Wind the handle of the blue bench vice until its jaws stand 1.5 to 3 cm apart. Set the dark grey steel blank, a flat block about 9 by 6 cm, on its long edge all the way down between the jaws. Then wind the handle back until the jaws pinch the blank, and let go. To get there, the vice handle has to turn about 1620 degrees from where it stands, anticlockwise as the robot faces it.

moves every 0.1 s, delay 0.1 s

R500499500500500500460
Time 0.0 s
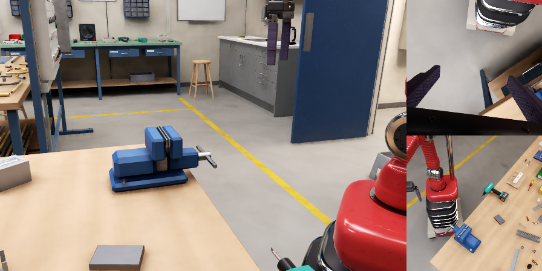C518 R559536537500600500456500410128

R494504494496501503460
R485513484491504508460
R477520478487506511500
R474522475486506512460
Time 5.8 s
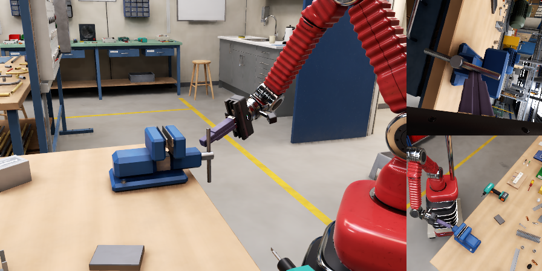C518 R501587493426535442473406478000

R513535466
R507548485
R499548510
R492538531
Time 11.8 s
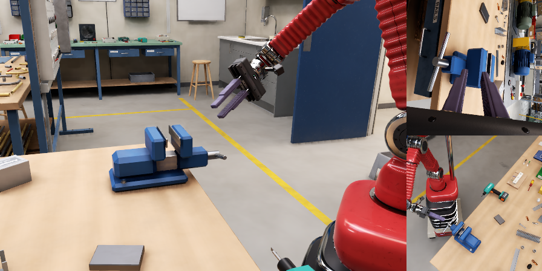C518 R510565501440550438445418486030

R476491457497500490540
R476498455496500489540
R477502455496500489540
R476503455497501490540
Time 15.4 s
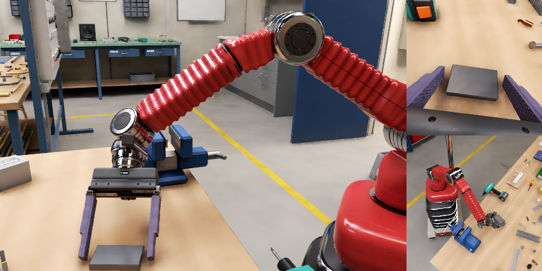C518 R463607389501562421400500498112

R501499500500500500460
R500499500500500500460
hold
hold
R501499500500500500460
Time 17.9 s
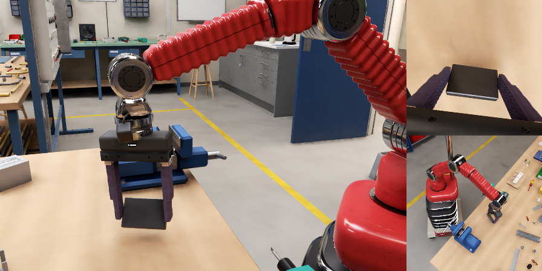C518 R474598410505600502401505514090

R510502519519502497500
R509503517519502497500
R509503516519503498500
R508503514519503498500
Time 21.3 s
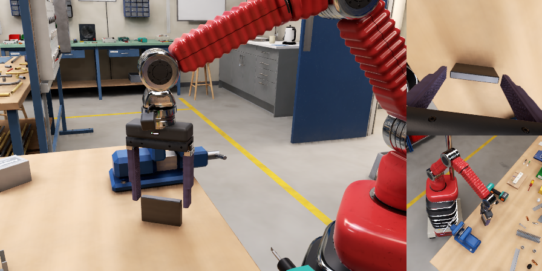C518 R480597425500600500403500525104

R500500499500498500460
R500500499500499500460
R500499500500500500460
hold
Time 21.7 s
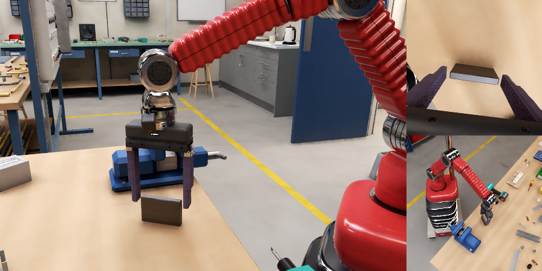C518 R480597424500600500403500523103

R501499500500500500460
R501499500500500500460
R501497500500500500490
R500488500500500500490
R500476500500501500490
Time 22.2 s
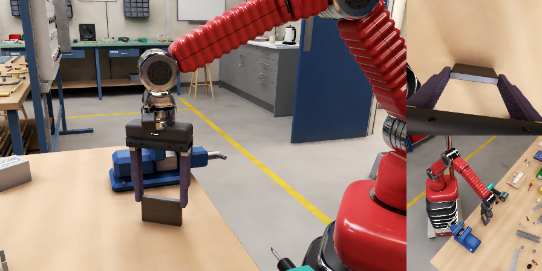C518 R480597425500600500403500523090

R499460500500507500500
R500448501500513500500
R500443505500516501500
R500446511500517501500
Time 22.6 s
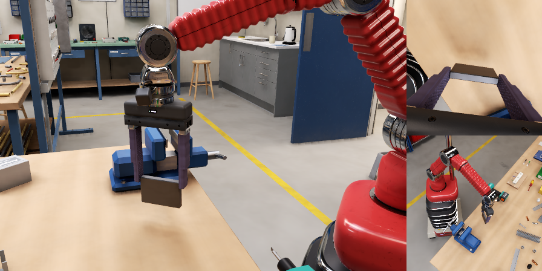C518 R480583425501600500405500533090

R499451520500517500500
R499457529500517500500
R499467539500517500500
R499476545500516500500
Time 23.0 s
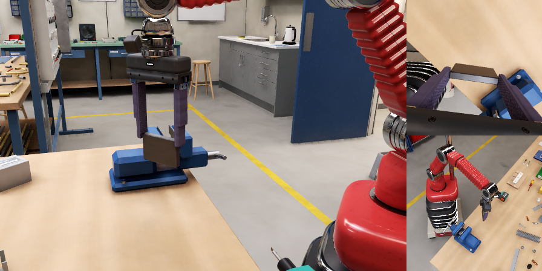C518 R480563433500600500417500556090

R499486549500516500500
R500492551501517500500
R500497552501517500500
R500498552501516501500
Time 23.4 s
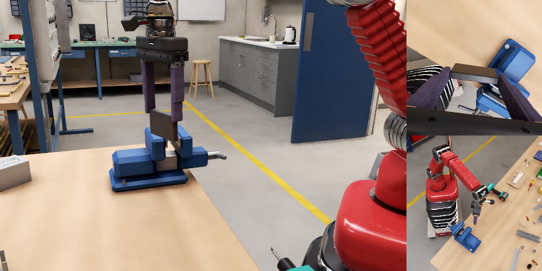C518 R479557454501600500434501575090

R500500552500516500500
R500501550500517500500
R499504540501517500500
R500503527501515500500
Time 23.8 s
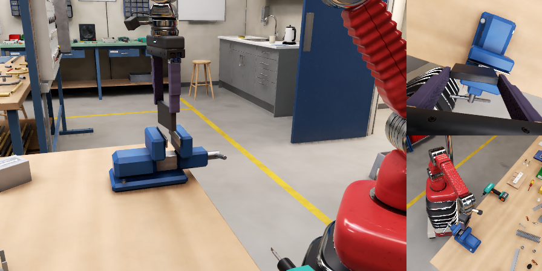C518 R478558476500600499454501589090

R500501513501509500500
R500498505
R500497499500501500500
R501497499
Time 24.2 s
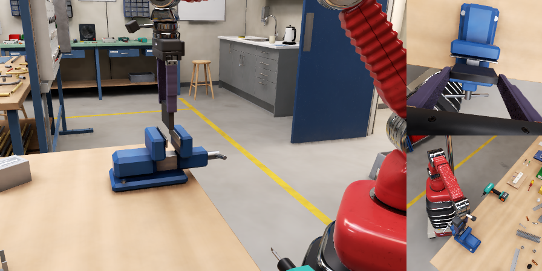C518 R478560484500600500468500595090

hold
R501498500
R501505498500499500500
R501514498
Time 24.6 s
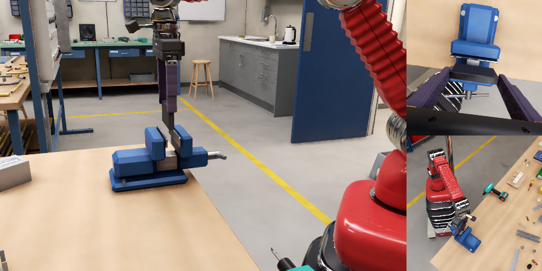C518 R478560484500600500468500595090

R501526498
R501533499
R501528499
R501518500
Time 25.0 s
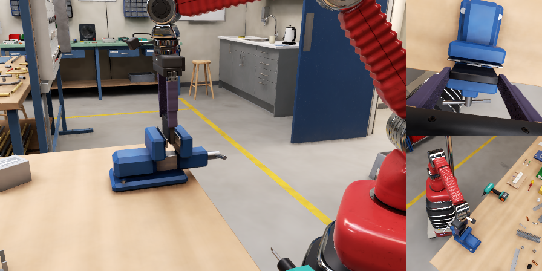C518 R478571483500600500468500595090

R501511500
R501507500
R501504500
R500502500
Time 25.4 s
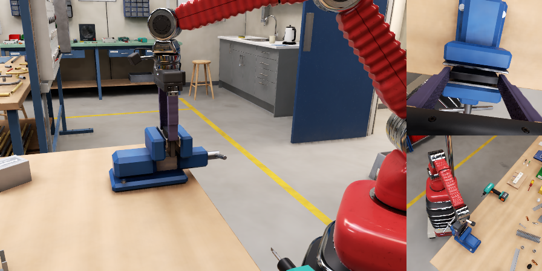C518 R479578483500600500468500595090

hold
hold
R501500500500500501514
hold
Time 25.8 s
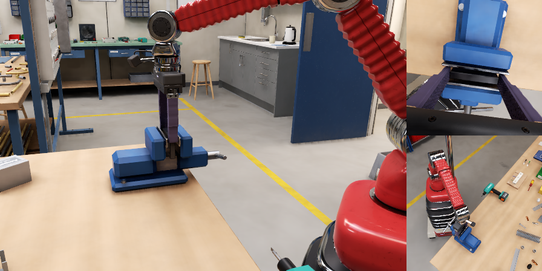C518 R478579483500600500468500595090

R500500499500500500500
hold
hold
R501500500
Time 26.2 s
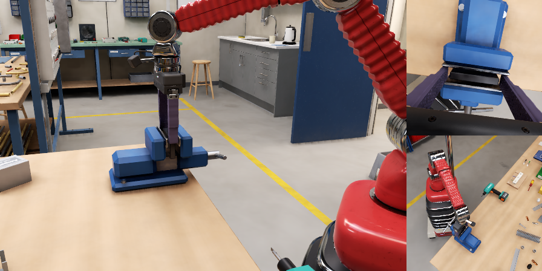C518 R478580483500600500468500595103

hold
hold
R500491500
R500477500
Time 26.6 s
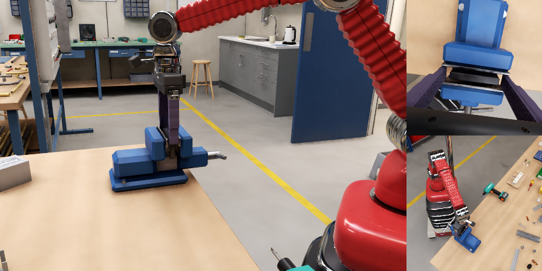C518 R479580483500600500468500595104

R503469502497500503500
R509471504492501508500
R516478508489502512460
R521486511488503513460
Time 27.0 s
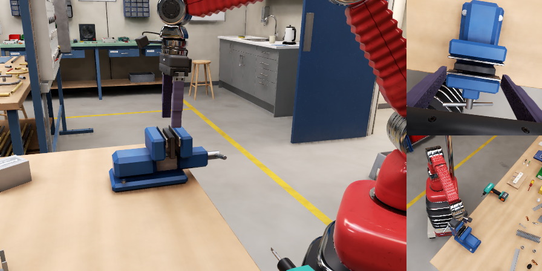C518 R481568484492599492468505595104

R524493513488503513460
R525496514488502513500
R525498514488502513460
R525499513488503513460
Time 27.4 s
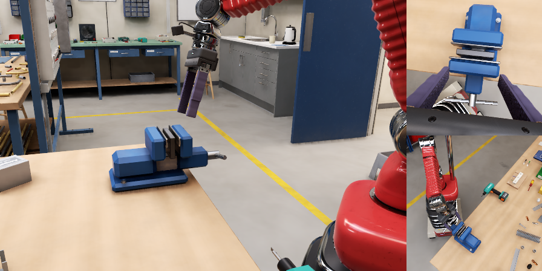C518 R491566490472593475470516594089

R525499513488503513460
R526499514488502513460
R525501514488502513460
R525502514487502512460
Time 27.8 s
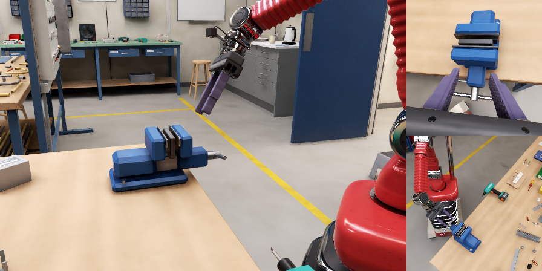C518 R502566496454579460469527591053

R524505513487502512460
R522510512488502513461
R518515509488502513500
R513520506488502513500
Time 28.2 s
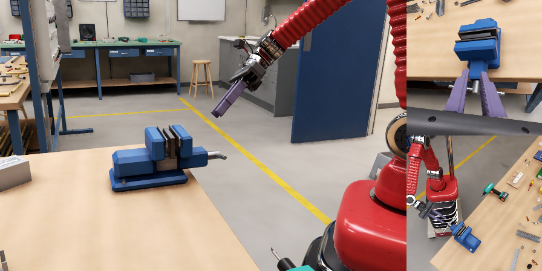C518 R511570502439560449465538586017

R507526502488502513500
R501531498488502513500
R498525497491502510500
R499512499
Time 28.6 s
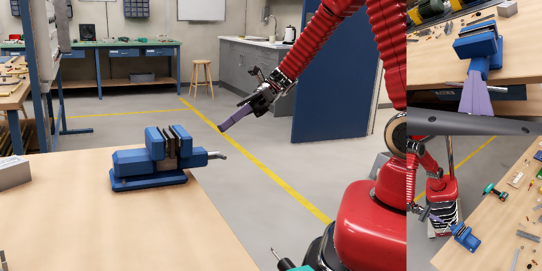C518 R514582503428537442460546579000

R500502500499500501500
hold
hold
R482510493
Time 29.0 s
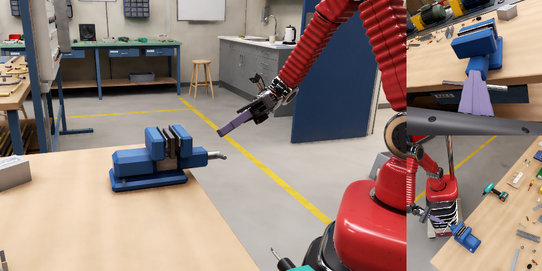C518 R513583503426534441459547578000

R467523490
R473537499
R488545508
R500547497
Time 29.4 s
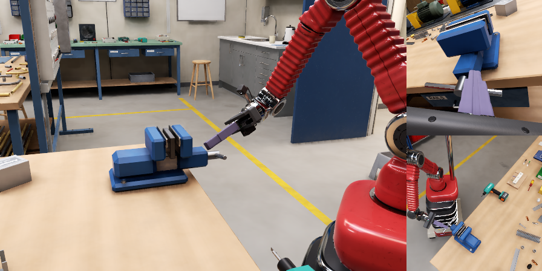C518 R503595502427534441459547578000

R508542478
R514525461
R516505453
R515481456
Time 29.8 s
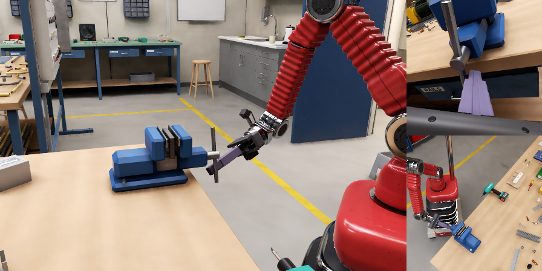C518 R507609491426534442459547578000

R510462467
R503451488
R496451510
R488463531
